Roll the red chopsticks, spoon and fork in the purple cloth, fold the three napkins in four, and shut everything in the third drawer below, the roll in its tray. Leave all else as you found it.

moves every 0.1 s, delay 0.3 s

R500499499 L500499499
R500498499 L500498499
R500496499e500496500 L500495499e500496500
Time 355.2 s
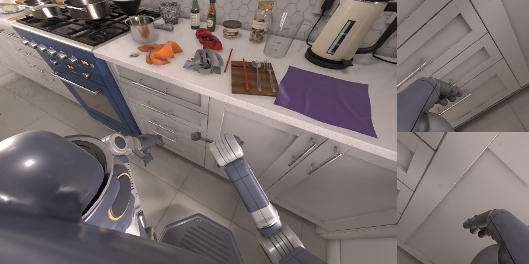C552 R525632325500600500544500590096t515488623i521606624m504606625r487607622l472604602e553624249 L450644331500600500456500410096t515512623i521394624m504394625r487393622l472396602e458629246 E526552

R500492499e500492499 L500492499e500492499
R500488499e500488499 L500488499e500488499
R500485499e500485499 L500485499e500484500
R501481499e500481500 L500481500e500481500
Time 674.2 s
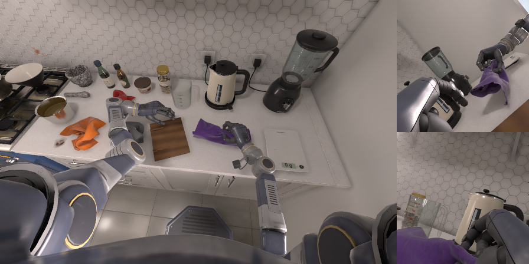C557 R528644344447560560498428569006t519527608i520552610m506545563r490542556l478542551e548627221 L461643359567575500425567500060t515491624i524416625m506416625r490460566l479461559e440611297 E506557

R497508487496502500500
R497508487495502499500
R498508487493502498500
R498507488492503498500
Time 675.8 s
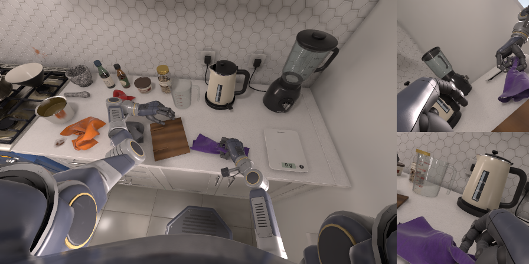C557 R525656329461581543503454589006t519527608i520552610m506545563r490542556l478542551e544622206 L461643359567575500425567500060t515491624i524416625m506416625r490460566l479461559e440611297 E506557

R500502497496501497500
R500503497493502496500
R500505497490503495500
R501505497490504494500
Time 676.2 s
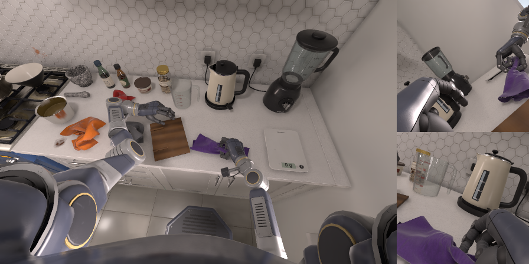C557 R525656328462582542503456590006t519527608i520552610m506545563r490542556l478542551e543622206 L461643359567575500425567500060t515491624i524416625m506416625r490460566l479461559e440611297 E506557

R501504497490504494500
R501504497490503494500
R501504498491503494500
R501503498492504494500
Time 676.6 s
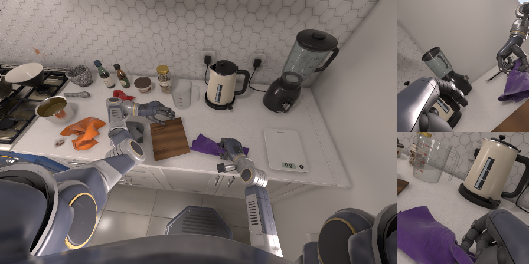C557 R525658327469589533504467594006t519527608i520552610m506545563r490542556l478542551e539622208 L461643359567575500425567500060t515491624i524416625m506416625r490460566l479461559e440611297 E506557

R501503498493504494500e497503509
R501502499494503494500
R500502499494503495500
R500502499495503496500
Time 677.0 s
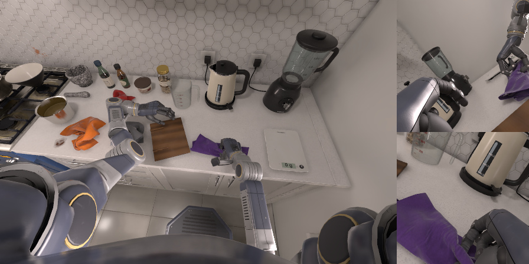C557 R525660326479595521507480598006t519527608i520552610m506545563r490542556l478542551e537624212 L461643359567575500425567500060t515491624i524416625m506416625r490460566l479461559e440611297 E506557

R501502498497502497500
R501501499498501498500
hold
hold
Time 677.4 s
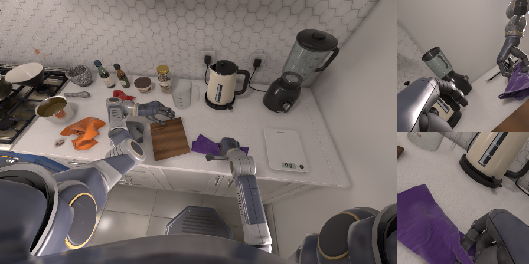C557 R526661326488598513511488599006t519527608i520552610m506545563r490542556l478542551e538625216 L461643359567575500425567500060t515491624i524416625m506416625r490460566l479461559e440611297 E506557

hold
hold
Rt498505496i501491493r500501500l500500501
Rt498507498i500496496m500499504r500500502l500500503
Ri499505498m500499508r500498507l501498506
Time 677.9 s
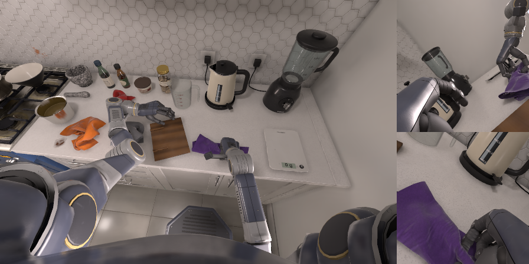C557 R526662326489599512511490599006t519527608i520552610m506545563r490542556l478542551e538625217 L461643359567575500425567500060t515491624i524416625m506416625r490460566l479461559e440611297 E506557

Ri498507498m500500508r500498508l501498507
Ri499506498m500500504
Rt500502499m500500502r500499503l501499503
Rt500499499i498505499m500500502r500500502l500500501
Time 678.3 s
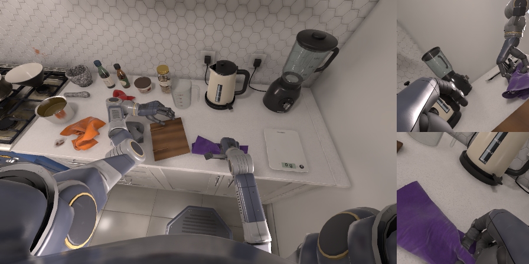C557 R526662326489599512511490599004t518531608i519555610m506544567r490541559l478541554e538625217 L461643359567575500425567500060t515491624i524416625m506416625r490460566l479461559e440611297 E506557

Rt500498500i499502500l500500501
Ri500501500m500500502
Rt500498501
Rt500496500i500502500
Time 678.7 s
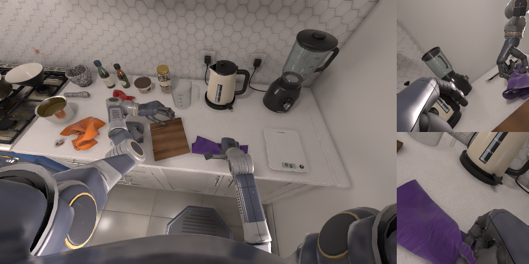C557 R526662326489599512511490599004t517534606i518562607m506544572r490540565l479539559e538625217 L461643359567575500425567500060t515491624i524416625m506416625r490460566l479461559e440611297 E506557

hold
hold
hold
Rt500497500i500503500
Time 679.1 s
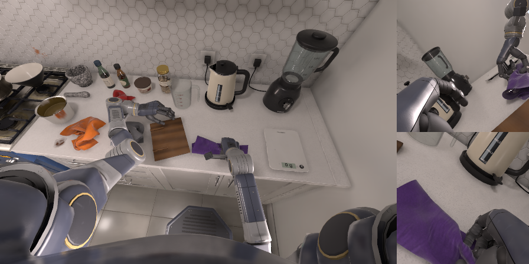C557 R526662326489599512511490599009t517530606i518564608m506544574r490540566l478539560e538625217 L461643359567575500425567500060t515491624i524416625m506416625r490460566l479461559e440611297 E506557

hold
hold
hold
Rt499497500i499503500
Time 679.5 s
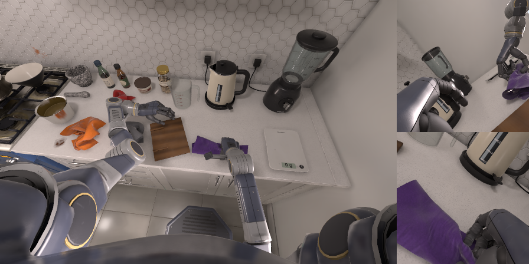C557 R526662326489599512511490599012t517528606i518566608m506544574r490540566l478539560e538625217 L461643359567575500425567500060t515491624i524416625m506416625r490460566l479461559e440611297 E506557

hold
hold
hold
Rt500497500i500503500
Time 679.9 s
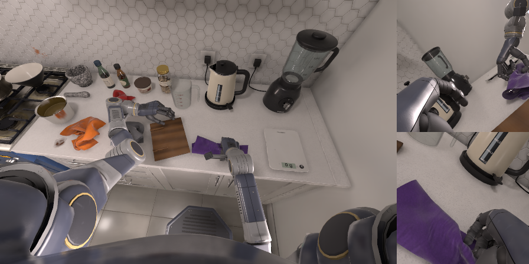C557 R526662326489599512511490599017t517524606i517570608m506544574r490540566l478539560e538625217 L461643359567575500425567500060t515491624i524416625m506416625r490460566l479461559e440611297 E506557

R501499498
hold
hold
Rt499497501i499503500
hold
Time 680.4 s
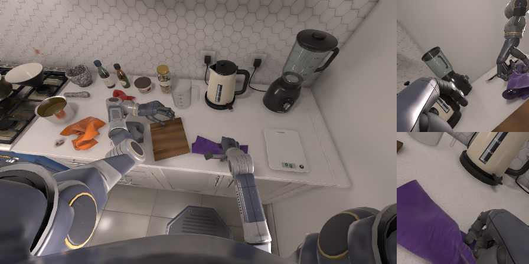C557 R526662326489599512511490599022t517521606i517573608m506544574r490540566l478539560e538625217 L461643359567575500425567500060t515491624i524416625m506416625r490460566l479461559e440611297 E506557

Rt500498500
hold
Rt500498500i500501500
hold
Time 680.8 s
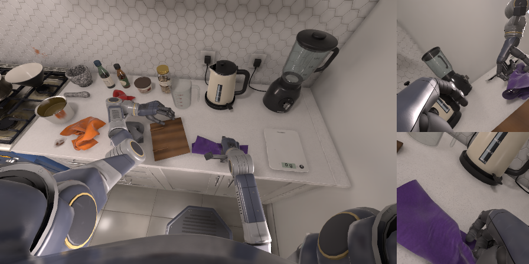C557 R526662325489599512511490599027t516518607i516576608m506544574r490540566l478539560e538625216 L461643359567575500425567500060t515491624i524416625m506416625r490460566l479461559e440611297 E506557

hold
hold
hold
hold
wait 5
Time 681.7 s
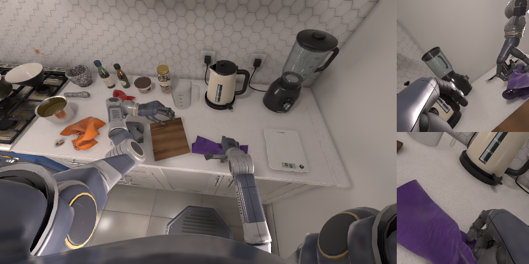C557 R526662326489599512511490599029t516516607i516577608m506544574r490540566l478539560e538625216 L461643359567575500425567500060t515491624i524416625m506416625r490460566l479461559e440611297 E506557

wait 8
R500497499 L502499497500498500500t500502500i500497500m500498500
R501494499 L503498496500496501500t500504500i500495500m500496500
R501490499 L505496493499494503500i500496500m500496500
R502486499 L506494490499492505500t500503500i500497500m500496500
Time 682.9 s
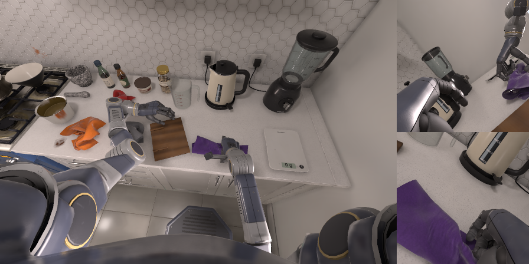C557 R526662325489599512511490599029t516516607i516577608m506544574r490540566l478539560e538625216 L461643359567575501425567500060t515491624i524416625m506416625r490460566l479461559e440611297 E506557

R503483498 L508493488499489506500t500503500i500498500m500497500
R504480498 L509493487498487507500t500503500i500497500m500497500
R506482497501499500500 L511494486497486507500t500503500
R510485496501498499500 L512494487497486507500t500503500i500497500m500497500
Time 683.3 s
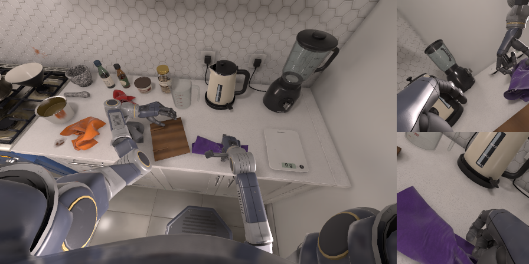C557 R526657325489599512511490599029t516516607i516577608m506544574r490540566l478539560e539626217 L462642357562578507422562491069t515495625i524411625m506411625r490460566l479461559e445616290 E506557

R513488494501497499500 L514496488496487507500
R516490493501497499500 L515497489495487506500t500503500i500497500m500497500
R518492492501497498500 L516497490494487506500
R519492492502497498500 L517497490494487506500t500503500i500497500m500497500
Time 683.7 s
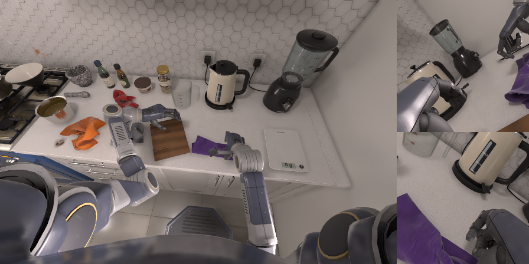C557 R530650325490599513509488599029t516516607i516577608m506544574r490540566l478539560e540626218 L467640352551585515420553472076t515499625i524408625m506408625r490460566l479461559e451624276 E506557

R518492492502497498500 L517498489494487506500
R518492493502497498500 L517498489495486506500t500503500i500497500m500496500
R518492493501496499500 L517498490495486506500
R519492492501496499500 L517498490494487506500t500503500i500497500m500497500
